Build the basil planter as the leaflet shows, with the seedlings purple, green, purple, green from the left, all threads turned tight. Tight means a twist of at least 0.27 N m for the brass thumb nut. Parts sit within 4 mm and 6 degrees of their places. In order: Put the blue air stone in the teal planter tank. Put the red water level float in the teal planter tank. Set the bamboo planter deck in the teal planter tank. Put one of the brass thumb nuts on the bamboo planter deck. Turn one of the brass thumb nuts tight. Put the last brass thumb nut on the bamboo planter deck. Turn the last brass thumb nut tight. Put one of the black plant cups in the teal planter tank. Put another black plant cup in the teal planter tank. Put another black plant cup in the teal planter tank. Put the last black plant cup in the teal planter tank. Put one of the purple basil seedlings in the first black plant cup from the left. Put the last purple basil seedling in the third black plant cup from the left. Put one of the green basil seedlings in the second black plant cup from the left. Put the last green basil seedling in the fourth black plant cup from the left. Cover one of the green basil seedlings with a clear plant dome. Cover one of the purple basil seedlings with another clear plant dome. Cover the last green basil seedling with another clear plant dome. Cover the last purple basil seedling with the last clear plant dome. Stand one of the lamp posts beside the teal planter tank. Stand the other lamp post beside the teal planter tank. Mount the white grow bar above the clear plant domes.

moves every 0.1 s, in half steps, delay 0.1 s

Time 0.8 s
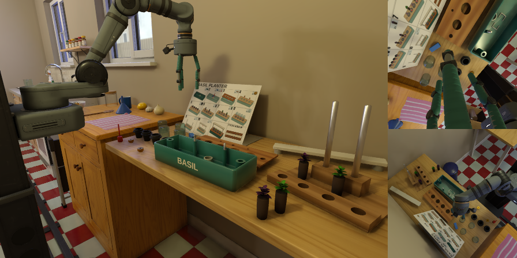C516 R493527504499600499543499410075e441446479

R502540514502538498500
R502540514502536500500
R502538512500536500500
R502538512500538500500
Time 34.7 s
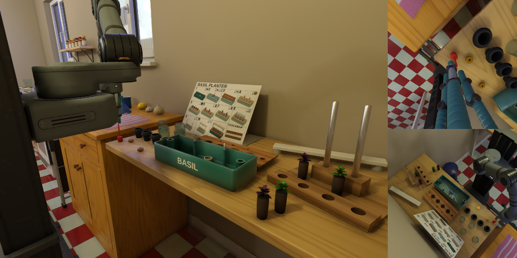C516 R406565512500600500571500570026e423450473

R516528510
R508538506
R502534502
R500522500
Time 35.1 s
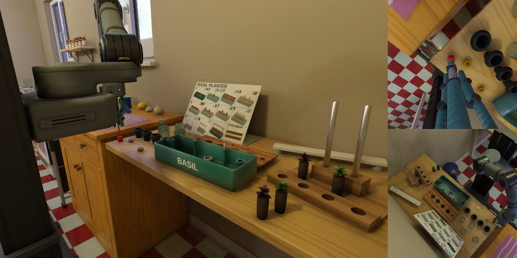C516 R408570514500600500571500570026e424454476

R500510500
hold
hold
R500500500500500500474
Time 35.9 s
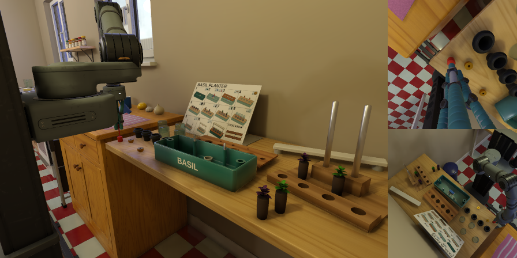C516 R408574514500600500571500570009e424456477

hold
hold
hold
hold
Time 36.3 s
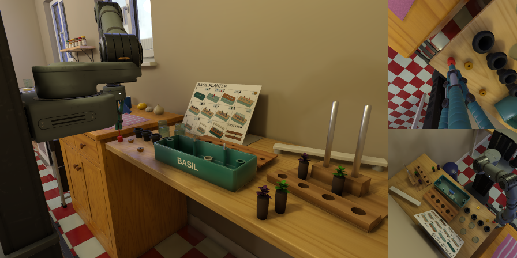C516 R408574514500600500571500570004e424456477

hold
R500478500
R504452498
R522430486
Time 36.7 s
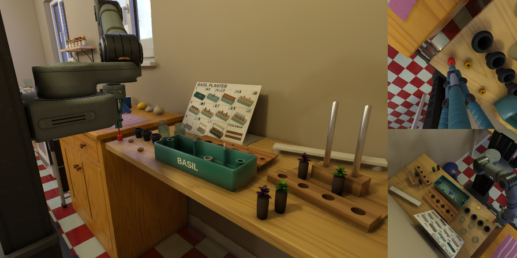C516 R408570514500600501571499570004e424455476

R542422471
R565438457
R583464445498498500500
R591482441
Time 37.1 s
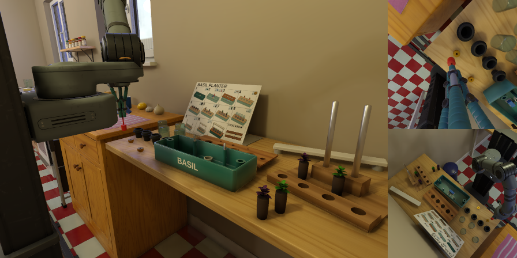C516 R419556507500600501571499570004e432443467

R593488439498498500500
R593488439
R593488439
R593490441
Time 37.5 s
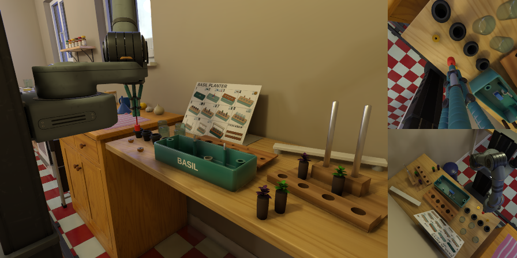C516 R441553492499600501570500571004e449435452

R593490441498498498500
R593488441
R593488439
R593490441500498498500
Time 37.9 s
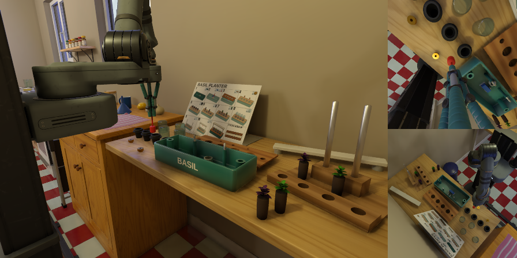C516 R459551480499600501569500572004e458431444

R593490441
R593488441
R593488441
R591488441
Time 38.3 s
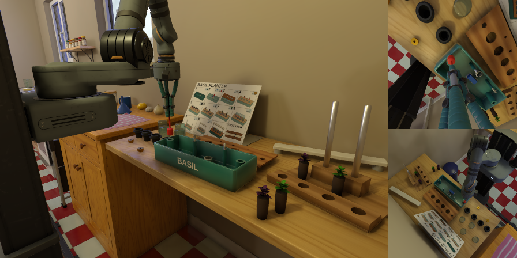C516 R479548467499600501569500573004e468429431

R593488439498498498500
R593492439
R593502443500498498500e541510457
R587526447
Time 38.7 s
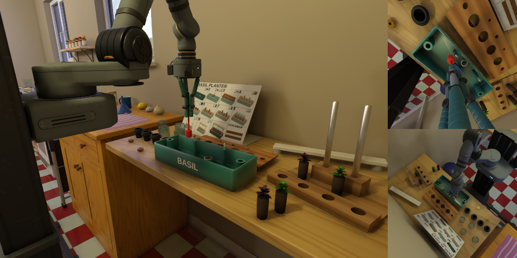C516 R498546454499600501568500573005e477428421

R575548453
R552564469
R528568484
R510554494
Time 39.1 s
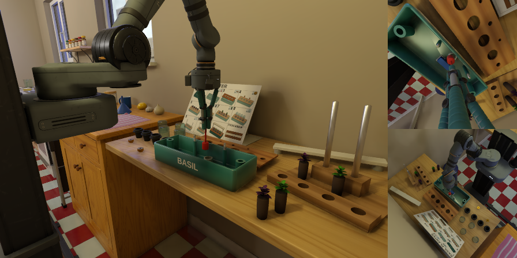C516 R512557445499600501567500574005e489434418

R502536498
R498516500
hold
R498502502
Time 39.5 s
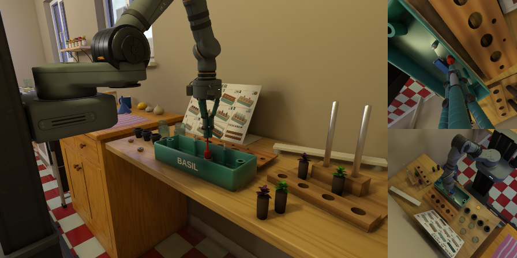C516 R513564444500600501568499574005e493439422

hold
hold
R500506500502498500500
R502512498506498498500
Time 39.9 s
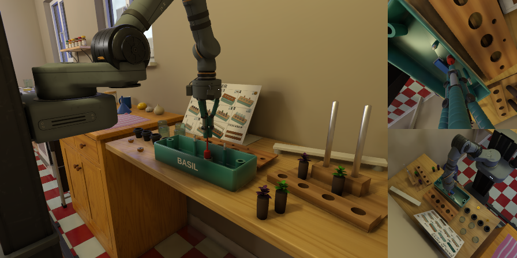C516 R513564444500600501567499574004e493439422

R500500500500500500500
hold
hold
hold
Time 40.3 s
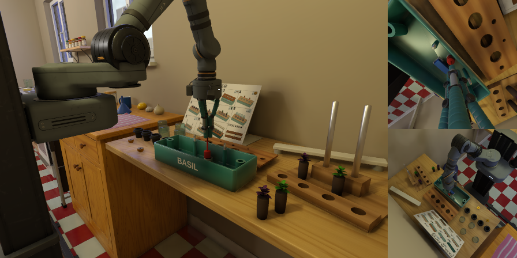C516 R513564444500600501567499574005e493439421

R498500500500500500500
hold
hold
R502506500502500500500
